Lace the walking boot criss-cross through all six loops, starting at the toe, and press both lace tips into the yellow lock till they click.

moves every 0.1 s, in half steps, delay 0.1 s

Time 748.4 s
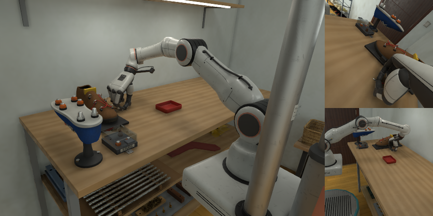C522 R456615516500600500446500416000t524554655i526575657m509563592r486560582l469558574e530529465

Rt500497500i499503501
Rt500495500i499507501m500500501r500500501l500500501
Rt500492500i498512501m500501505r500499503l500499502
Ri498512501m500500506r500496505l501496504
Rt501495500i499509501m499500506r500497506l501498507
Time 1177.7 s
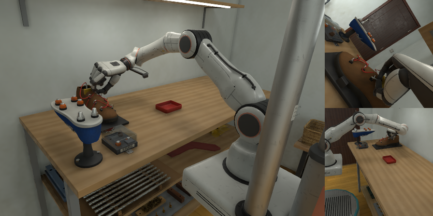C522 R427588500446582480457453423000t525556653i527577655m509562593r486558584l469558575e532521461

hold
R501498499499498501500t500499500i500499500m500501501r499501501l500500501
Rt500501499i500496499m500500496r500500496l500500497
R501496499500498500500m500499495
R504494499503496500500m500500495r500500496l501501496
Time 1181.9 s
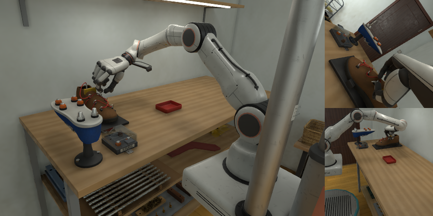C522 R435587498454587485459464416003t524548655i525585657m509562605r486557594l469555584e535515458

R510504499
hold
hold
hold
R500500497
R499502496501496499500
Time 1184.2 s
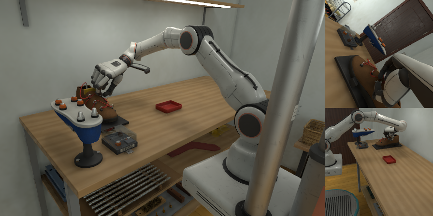C522 R434590496456588485466467412003t524548655i525584657m509562605r486557594l469555584e532518458

Ri499502502
hold
Rt500501500
R501498499497500500500i499502501
R501498499490500501500
R501500501483498502500
R501502504477498502500i499501500
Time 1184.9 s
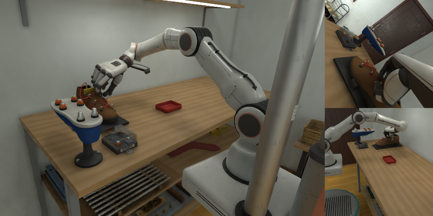C522 R434590496455587478466461414002t525549655i525585658m509562605r486557594l469555584e531521461

R503502506474498502500
R504502504474498502500
R501502501479498500500i500499499
R499504499484498501500
R497506497
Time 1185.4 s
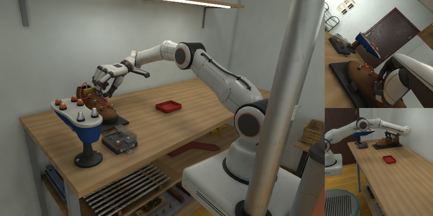C522 R434590495456580460468444423003t525549655i525585657m509562605r486557594l469555584e529535467

R497506497
R499502499499500501500i500499500
R499502499
hold
hold
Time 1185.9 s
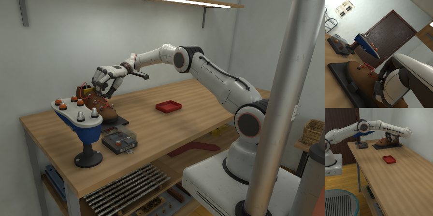C522 R433591495455579459469443424002t525549655i525584656m509562605r486557594l469555584e528537468

hold
Rt500505500i501495500
hold
R501502499i499500500
Rt500500499i500498499
Rt500502498i500496498m500500497r500500497l501501498
Ri501495498m500499495r500500496l501501496
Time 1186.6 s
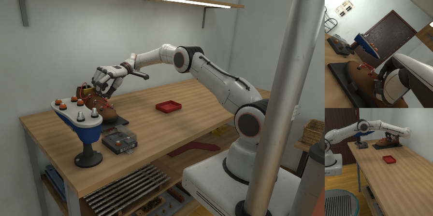C522 R433591495455579459469443424000t525553654i526582656m509562604r486557593l470555584e528536468

Rm500500495r500500496
Rt500502499m500500495r500500496l501501496
Rt500501500m500500496r500500496l501501497
Ri500500501m500500496r500501496l500501497
Rm500501497l500501498
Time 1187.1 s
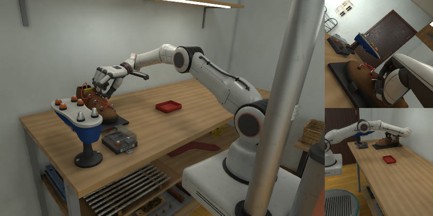C522 R433592495455579459469443424000t525554654i526579655m509562596r486557586l470557578e528536468

Rm500501499r499502498
Rr499501500
Rt500501500i500499500
Rt500502500r500501499
Rt500502499i500498500m500500499r500501498l500500499
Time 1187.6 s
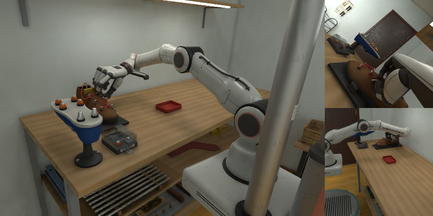C522 R433591495455579459469443424000t525554654i526579655m509562595r486559585l469558577e528536468

R504498499m500501498l500500498
R507498499t500502499m500501497r500501498
R510496499
R511494501t500501500
R513494502m500499502r500500501l501500501
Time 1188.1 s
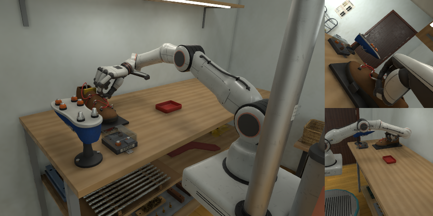C522 R434591495455579459469443424000t525556653i526577655m509563592r486560582l469558575e529535468

R515494502m500499503r500499502l501500502
R514494501m500499503r500499502
R511494501t499503501i500497501m499499512r500498510l501498509
R508496500
Rt500499501i500500501
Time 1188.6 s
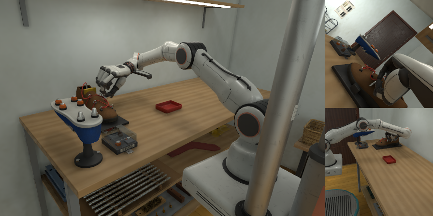C522 R437590496455579459469443424000t524558654i526576657m509561604r486557592l470556583e530533467

Rt501502499i501498499m500501501r500500501l500500501
Ri501497499m500500496r500500496l500500496
Rt500504498i500496498l501500496
Rt500502499i500498499m500500495r500500496l501501496
Rm500500496r500501496l500501497
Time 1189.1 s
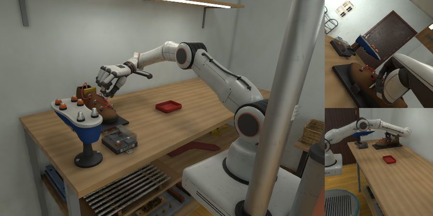C522 R437590496455579459469443424000t524558654i527575657m509561600r486557589l470556580e530533468

Rm500501496
hold
hold
hold
hold
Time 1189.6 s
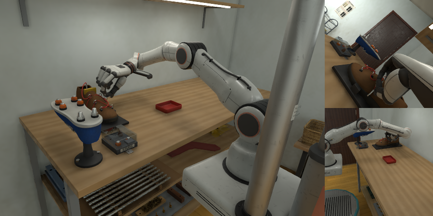C522 R437590496455579459469443424000t524558654i527575657m509562597r486558586l470557578e530533468

Rt500501499
Ri500499499
hold
hold
hold
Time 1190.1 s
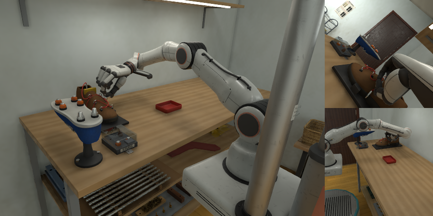C522 R437590496455579459469443424000t524557654i527576656m509562597r486558586l470557578e530533468

hold
hold
hold
hold
R504494502
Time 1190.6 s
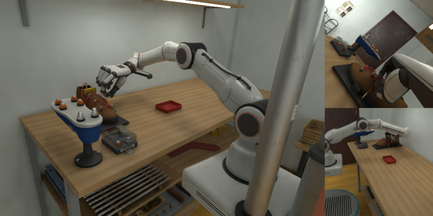C522 R437590496455579459469443424000t524558654i527576656m509562597r486558586l470557578e530533468

R507490505
R508484509503504497500t501499500i500501500m500500502r500500502l501500501
R505482514506508495500t500495500i499505500m500499505r500500503l501499503
R502482520512514492500t500492501i499508500m500500508r499501505l500499506
R497488524516518488500r499500503l500499505
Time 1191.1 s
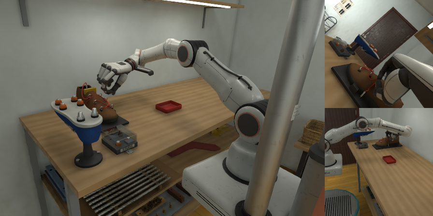C522 R438587500456583465462448424000t524553654i526581656m509561602r486558590l470556582e532529467

R493486525518522487500i499504500r500500503
R492488524517522490500m500500501r500499502
R494492517515516492500r500499502
R497494511510510493500
R500496506506506497500
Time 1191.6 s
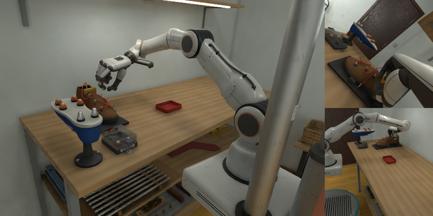C522 R436586507462591483445463425003t524549655i525584656m509562605r486557593l470555585e534521462

hold
hold
hold
R503500500499504499500t500499500
R507502502494510497500
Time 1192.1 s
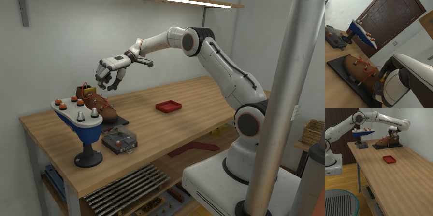C522 R436586507461591484444463426003t524549655i525584656m509562605r486557594l470555585e535519462

R513502505487518495500i500501500
R517504506482524492500
R518504505479526492500
R520504507479528492500
R521506508478530490500
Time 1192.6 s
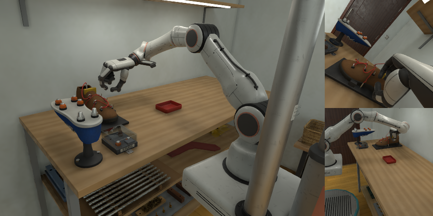C522 R440587508464590477426457447004t524548655i525585656m509562605r486557594l470555585e539515461

R520506507478530490500
R518506508479528492500
R518504508478528493500
R520506507478528493500
R520506507478528493500
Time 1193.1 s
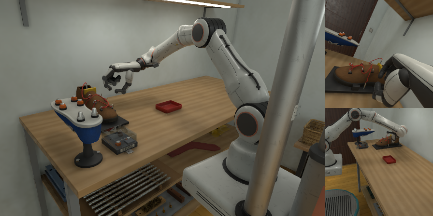C522 R445589510464587467413456480004t524548655i525585656m509562605r486557594l470555585e544510459

R517508504476528492500
R511510501476528492500
R506510495476526492500
R503512492475526493500
R501514489474526492500
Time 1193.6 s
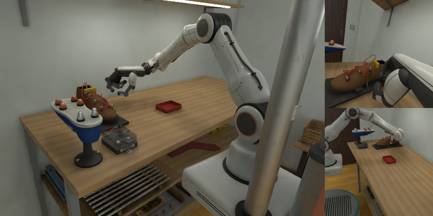C522 R447592509460580456409462514004t524548655i525585656m509562605r486557594l470555585e547507457

R499512487474524492500
R498514486475524493500
R498514486475526493500
R498512486475526493500
R498514486474524492500
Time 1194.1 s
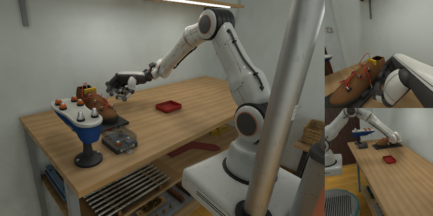C522 R446596505454571447413476544004t524548655i525585656m509562605r486557594l470555585e548503454

R498516486474524492500
R498514486475526493500
R501512486475526493500
R501514486475526493500
R498514486475524493500
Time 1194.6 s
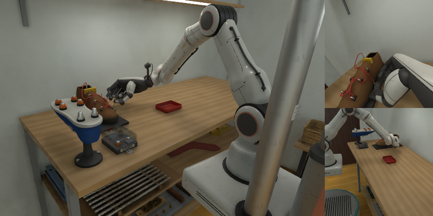C522 R444600501445559442426497567004t524548655i525585656m509562605r486557594l470555585e548500450

R498512486478522493500
R501510489483516494500
R502506493489510497500
hold
R501498499500502500500
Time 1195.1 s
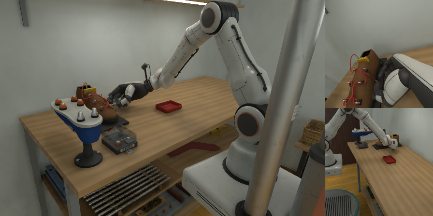C522 R444602499439553441436510576004t524548655i525585656m509562605r486557594l470555585e548499448

hold
R501498499
hold
hold
R501498499
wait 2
R496500501500496500500
R490502501499490499500
